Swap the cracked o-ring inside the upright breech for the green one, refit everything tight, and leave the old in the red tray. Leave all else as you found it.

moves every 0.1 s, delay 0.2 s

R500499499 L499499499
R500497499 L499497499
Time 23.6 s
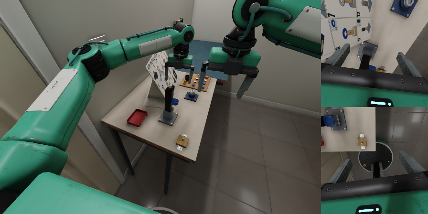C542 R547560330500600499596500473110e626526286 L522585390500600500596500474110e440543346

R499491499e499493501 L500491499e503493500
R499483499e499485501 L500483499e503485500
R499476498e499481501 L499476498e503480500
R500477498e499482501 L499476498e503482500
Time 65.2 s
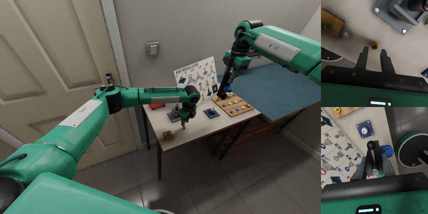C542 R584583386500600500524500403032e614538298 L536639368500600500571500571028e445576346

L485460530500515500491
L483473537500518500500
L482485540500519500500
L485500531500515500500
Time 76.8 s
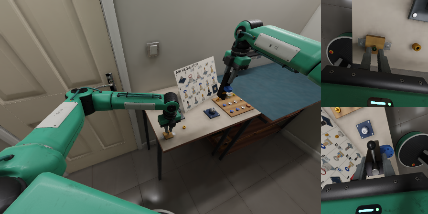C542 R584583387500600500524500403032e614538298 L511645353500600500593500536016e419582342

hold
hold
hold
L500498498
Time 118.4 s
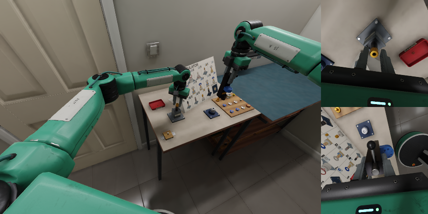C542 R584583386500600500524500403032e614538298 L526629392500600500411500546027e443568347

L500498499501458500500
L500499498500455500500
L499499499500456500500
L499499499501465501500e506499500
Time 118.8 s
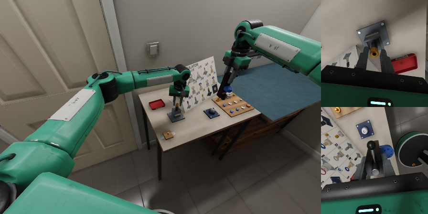C542 R584583386500600500524500403032e614538298 L526629392500600500400500504027e443567347

L499499499500475501500
L499498498500487500500
L499499498
hold
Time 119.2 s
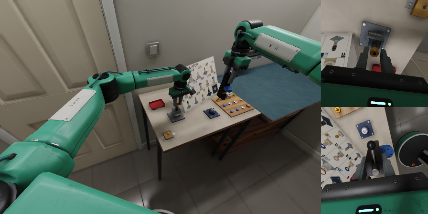C542 R584583386500600500524500403032e614538298 L526629392499600500412499452027e444567347

L499499499500500500473
hold
hold
hold
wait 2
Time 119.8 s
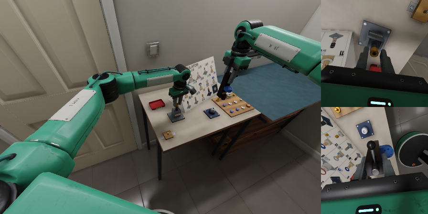C542 R584583386500600500524500403032e614538298 L525629392499600500414499449027e444568347

L499499498500502500500
L499499498500510500500
L499499498500519500500
L499499498500526500500
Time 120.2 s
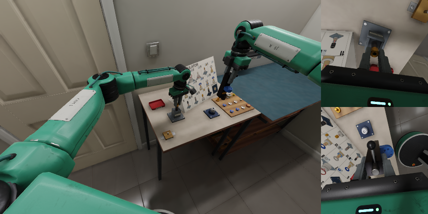C542 R584583386500600500524500403032e614538298 L526629392499600500413499451018e444568347

L499499498500529500500
L499499499500529500500
L499499499499526500500e503498499
L499499498499516500500
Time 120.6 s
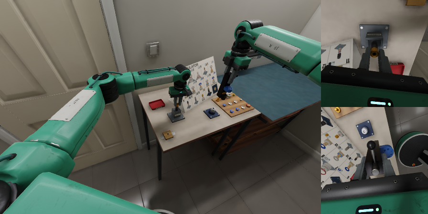C542 R584583386500600500524500403032e614538298 L526629392499600500401499483019e444568347

hold
hold
L499499499500500500511
hold
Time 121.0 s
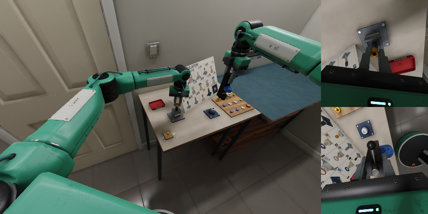C542 R584583386500600500524500403032e614538298 L526629392500600500400500507018e444567347

hold
hold
hold
L499495499
L499488499
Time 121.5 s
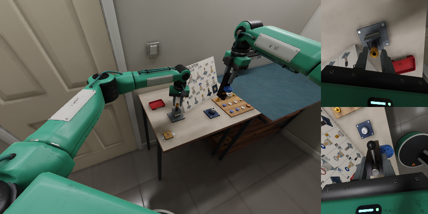C542 R584583386500600500524500403032e614538298 L526629392500600499400500507029e444567347

R496494498 L498479497
R492489499 L495470496
R481486500500498500500 L485468491
R467486502500497500500 L471472483
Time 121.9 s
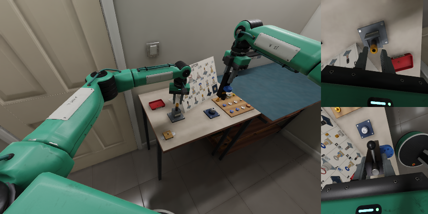C542 R583582386500600500523500403032e614538298 L525623391499600499400499507029e443565347

R455488504500497499500 L461479478e458490498
R451492504501496499500 L456485477
R452497504501496500500 L456490476500500500500
R453501504500496500500 L457492474
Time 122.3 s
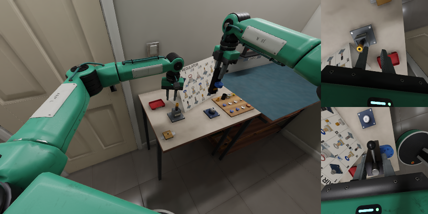C542 R566577388500600500529500404032e603535303 L510611383500600500400500508029e424558346

R453505504500496500500 L456494473
R454508504500497500500 L456495474
R456512503500497500500 L458497475e458498483
R457516503500497500500 L460498476
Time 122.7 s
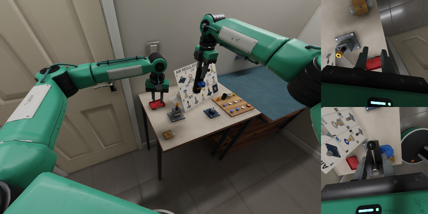C542 R545579391500600500534500406032e589536309 L491608372500600501400500508029e404558340

R463523502501497500500 L469499481
R470529502501497501500 L480500487
R482527501 L491499493500500500500
R493520499
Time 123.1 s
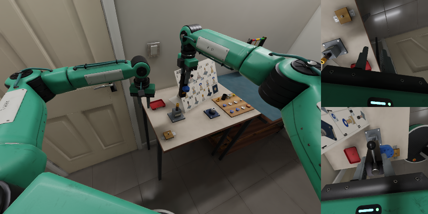C542 R528591393500600500538500408032e578542313 L478609364500600500400500507029e391558333

R499511498500500500500 L501499498
R501502498
L500499498
hold
